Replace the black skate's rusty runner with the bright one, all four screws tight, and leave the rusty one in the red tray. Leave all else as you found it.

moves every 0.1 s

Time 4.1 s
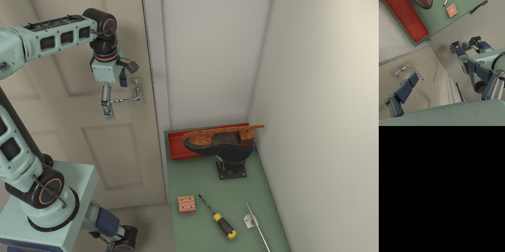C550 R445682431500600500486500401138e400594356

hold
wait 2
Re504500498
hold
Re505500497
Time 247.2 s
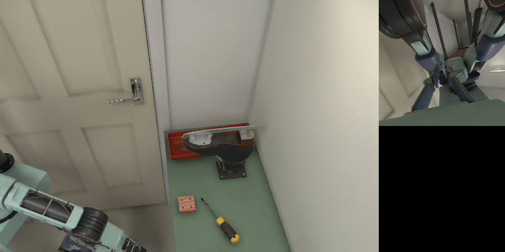C550 R382834380405506532468500405018e422745354

hold
hold
hold
hold
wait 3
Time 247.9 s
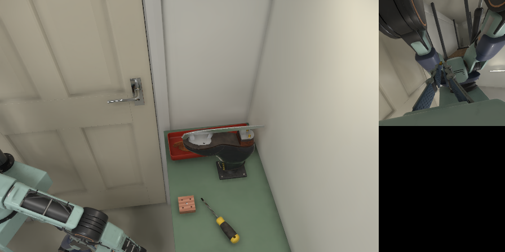C550 R382834380405506532468500405009e422745354

R502499499
R504498499
R505498498
R506499498
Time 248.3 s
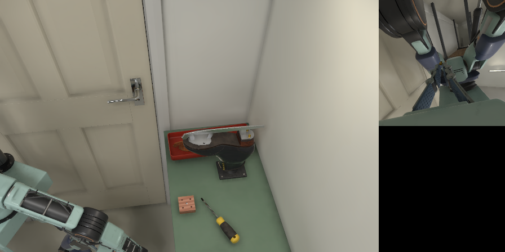C550 R383833380405506532468500405009e423744354

R506500498
R505501498
R503501498
R502502499
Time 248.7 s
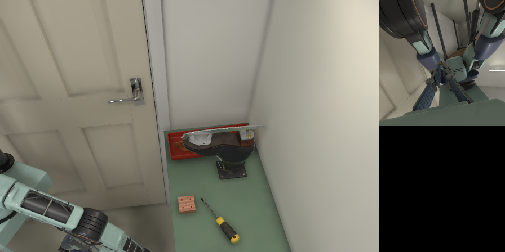C550 R385833379405506532468500405009e422745354

hold
hold
R500500500
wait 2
R500500500500500500508
hold
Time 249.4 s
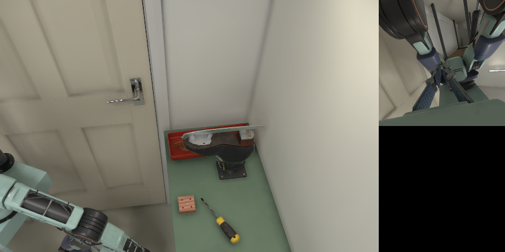C550 R386834379405506532468500405009e422746354

hold
hold
R500500500500498500500
R500500501500495500500
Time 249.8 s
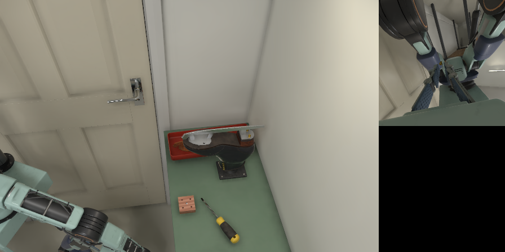C550 R386834379405506531469500405017e422746355

R500500502500493500500
R500500502500490500500
R500500502500489500500
R500500502500490500500
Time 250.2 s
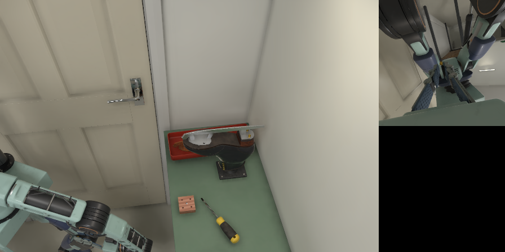C550 R386834380402506518482500402017e423747362

R499500501500491500500
R499500501500494500500
R500500501500497501500
hold
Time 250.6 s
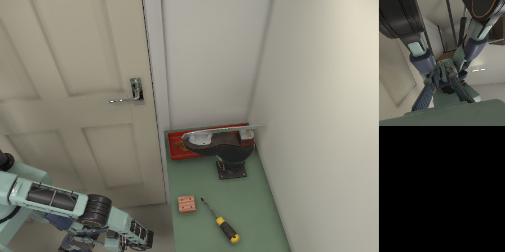C550 R385834380400505508492500400017e423747367

R500500500500500500500
hold
hold
hold
R500500499
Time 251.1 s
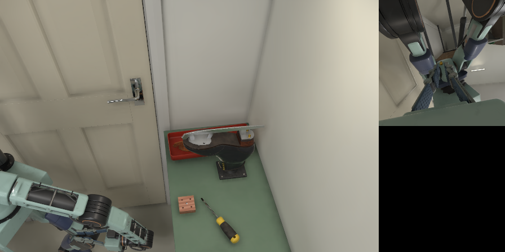C550 R385834380400505508492500400017e423747367

R499500499
R499500499
hold
R500500500500500500491
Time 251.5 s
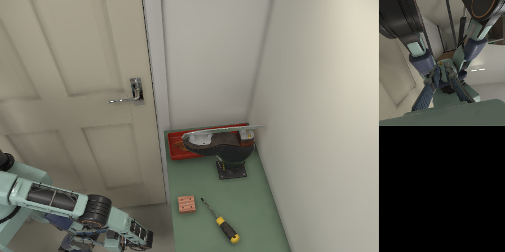C550 R385834380400505508492500400017e424747367

hold
hold
hold
hold
R500500500500500500497
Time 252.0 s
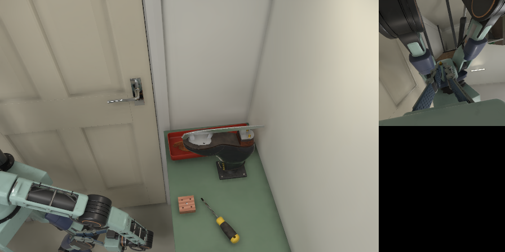C550 R385834380400505508492500400009e424747367

hold
hold
R500499500
R500498500
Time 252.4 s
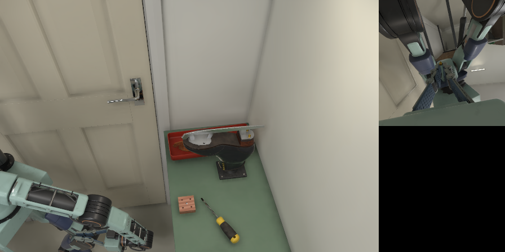C550 R385834380400505508492500400008e424747367

R500498500
R500498500
hold
hold
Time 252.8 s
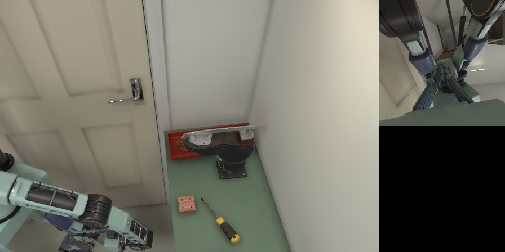C550 R385833380400505508492500400008e424746367

hold
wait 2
R505493497500500497500
R511485495500501493500
R518477495499501489500
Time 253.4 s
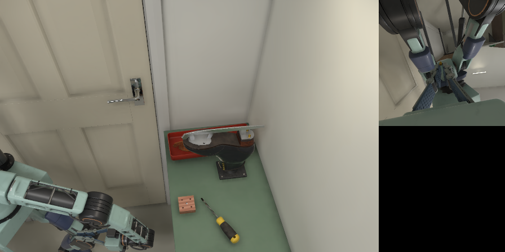C550 R388829378401512509491500400008e426739366

R520472496499500487500
R520468500500498484500
R518468503500497483500
R516468505500497483500
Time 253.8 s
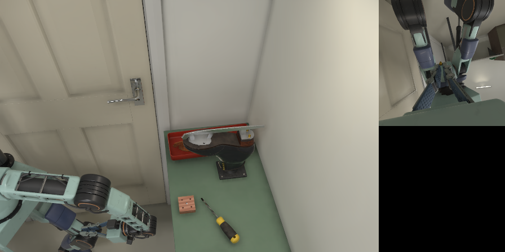C550 R397815379407536506494501400008e430711365

R517468505500497483500
R517468505500497483500
R516469506500497483500
R516468506500496483500
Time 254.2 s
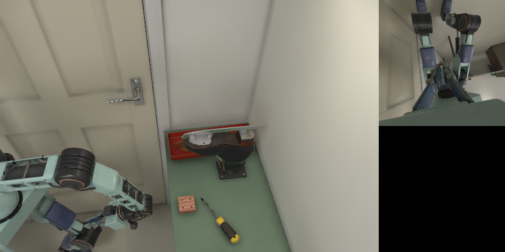C550 R405801381420560502500502400008e425681367

R516469505500496484500
R518467506501494484500
R518465506502491484500
R520461508503487484500
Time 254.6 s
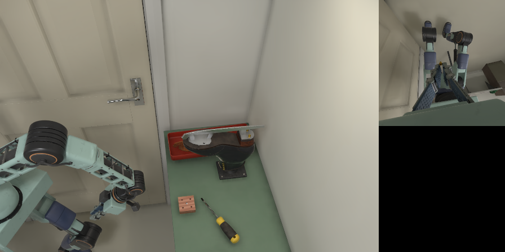C550 R413785384439579495512503401008e413658370

R520459508503483485500
R520458509504479487500
R520458509505476489500
R521457510506471492500
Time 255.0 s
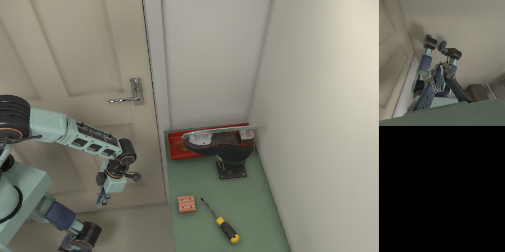C550 R422766388460590484545504411008e395640374

R520457511506468494500
R520456511505465495500
R520456511505463496500
R521457512505462497500
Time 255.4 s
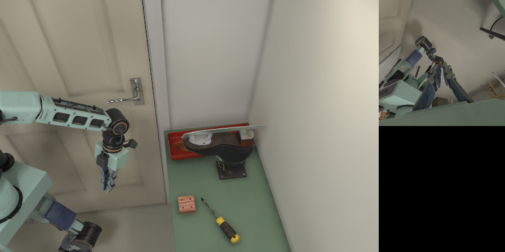C550 R431747393479595475585505448008e382632376

R521457511504462497500
R520458512504463496500
R519461511504465497500
R515469509504473498500
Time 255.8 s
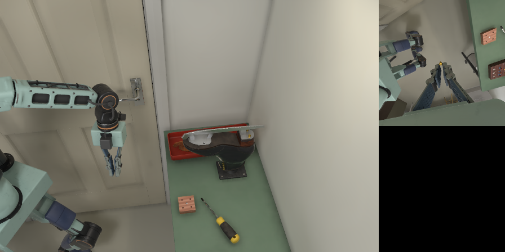C550 R440728398499597475600501500008e370627376

R510480506503482499500
R505490503501491499500
hold
R500501501500500500500
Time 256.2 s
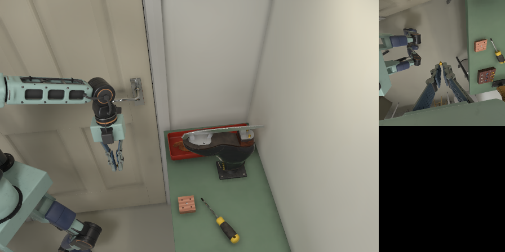C550 R442725399503597477599500512008e366625376

hold
R500500500
R500496500e501495498
R500489500e501488498
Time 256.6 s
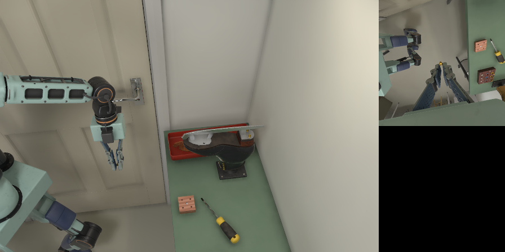C550 R442723399503597477599500512008e366625375

R500482499e500482499
R500477500e498479500
R500474500e498478500
R500475500e499478500
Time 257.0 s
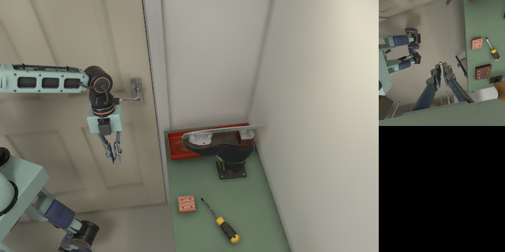C550 R442713399503597477599500512008e366616375

R500479500e500479500
R500481500e500480500
R500480500e500480500
R500480500e500480500
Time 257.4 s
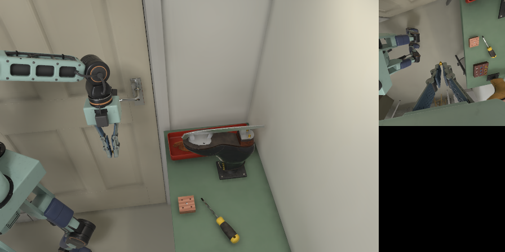C550 R442703399503597477599500512008e366607375

R500481500e500480500
R500483500e501480500
R500489500e503482500
R500496500
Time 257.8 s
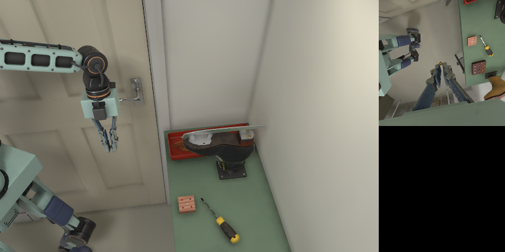C550 R442697399503597477599500512008e366598375

R500499500
hold
hold
hold
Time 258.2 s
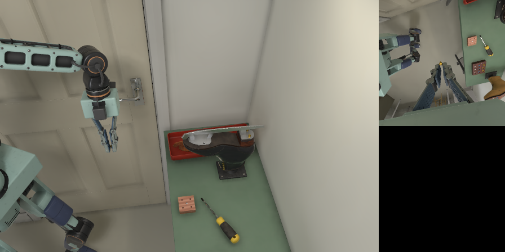C550 R442697399503597477599500512008e367598375

B501501500
B506504500
B515509500
B526514500
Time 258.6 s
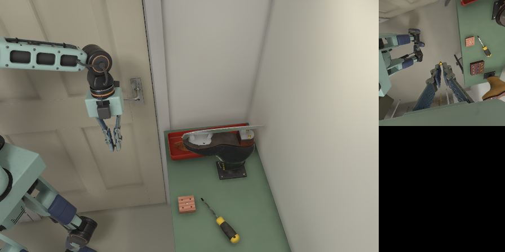C550 R446697400503597477599500512008e370598376

B535520500
B543525500
B549528499
B553530499
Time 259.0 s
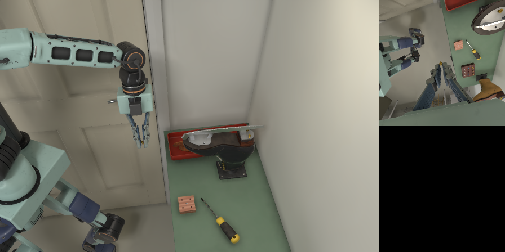C550 R469697403503597477599500512008e390598379

B555531500
B555532500
B554531500
B551530500
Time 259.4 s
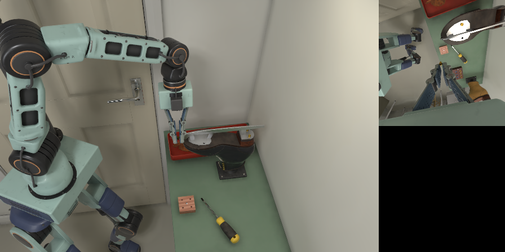C550 R497697408503597477599500512008e418598384

B545526500
B540523499
B531518499
B522512500
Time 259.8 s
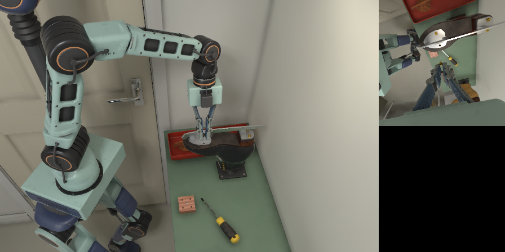C550 R516697411502597477599500512008e439598387

B512506500
hold
hold
hold
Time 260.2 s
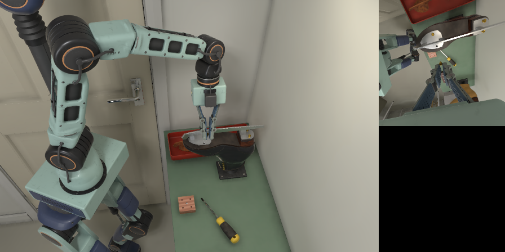C550 R517697411503597477599500512008e442598388

hold
hold
hold
R499507504
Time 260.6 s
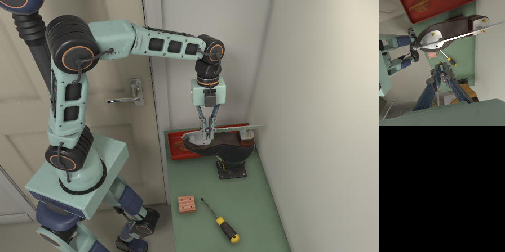C550 R517697411503597477599500511008e442598388

R497514508500499500500
R497520511
R497522511501499499500
R497523509
